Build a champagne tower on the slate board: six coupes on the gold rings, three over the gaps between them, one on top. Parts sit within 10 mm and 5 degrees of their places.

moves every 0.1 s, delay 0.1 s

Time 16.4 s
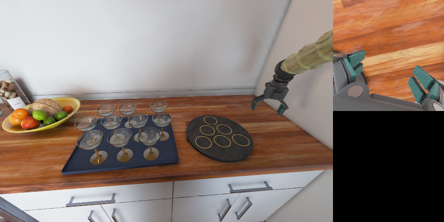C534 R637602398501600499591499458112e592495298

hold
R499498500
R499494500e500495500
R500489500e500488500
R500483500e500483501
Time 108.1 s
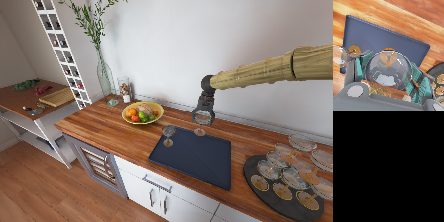C534 R556621401500600500593500463088e605510304

R538476469499513500500e523476464
R538476469499513500500e522478463
R538477469499513499500e521480462
R537477469499513499500e520482461
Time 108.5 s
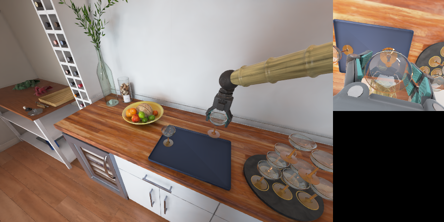C534 R572611387500600500584500445088e616500288

R538477469499514500500
R537477469499513500500
R538477469499513500500e516485459
R538477469500513500500e517488459
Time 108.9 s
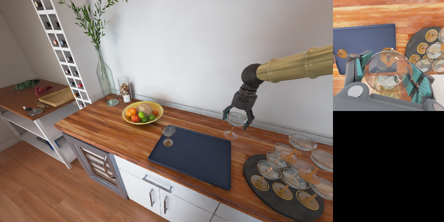C534 R590600372500600500570500428088e625490266

R538477469500513500500e515489458
R538478468499513499500e513489459
R538477469499514499500e512491459
R537477469499513500500
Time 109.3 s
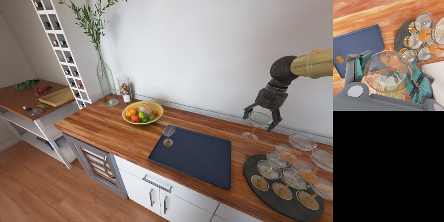C534 R606590359500600500554500416088e632486248

R537477469499513500500
R537480470499513500500e508495461
R536485471499512499500e509499465
R532499475499511499500
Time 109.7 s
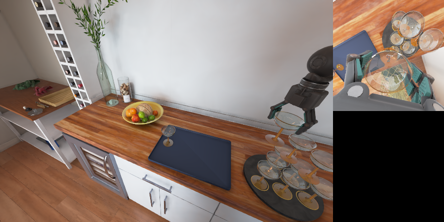C534 R620582347499600500539500408088e635484234

R525514480499510500500
R517531487500511500500e507505495
R510542493500512499500e505506506
R504543497499510499500e503505514
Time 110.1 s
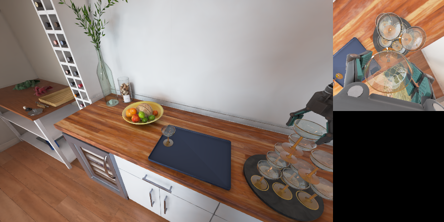C534 R632590338500600500521500402088e639487228

R500537499500508500500e501504515
R499527500500505500500e501504511
R499516500
R499507500
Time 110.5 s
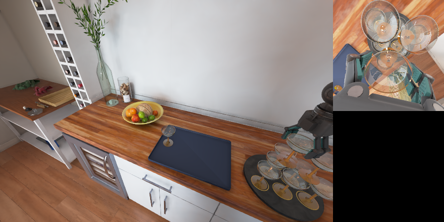C534 R633605337500600499511499401088e640488233

hold
hold
hold
R501506499
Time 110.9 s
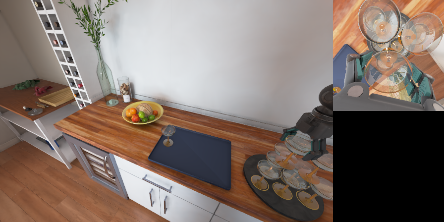C534 R633606337500600499511499401088e640488233

R502513499
R502519500
R501520501e506507508
R500516500
